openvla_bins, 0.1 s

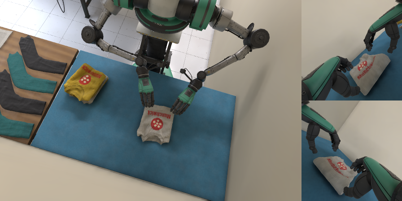R -6 3 1012, 4 78 62, 22 60 -77, 59, tips 15 10 124, 21 84 125, 4 84 125, -12 84 121, -27 87 110. L 139 39 1011, -40 68 61, 47 -43 78, 59, tips 15 -10 125, 21 -84 125, 4 -84 126, -12 -85 121, -28 -87 109. Base. Camera 1031, 9 -35 -93

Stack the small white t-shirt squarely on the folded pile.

128 129 134 128 128 128 158 128 128 128 128 128 128 128 128 128 128 128 128 128 128 128 128 129 134 128 128 128 157 128 128 128 128 128 128 128 128 128 128 128 128 128 128 128 128 128 128
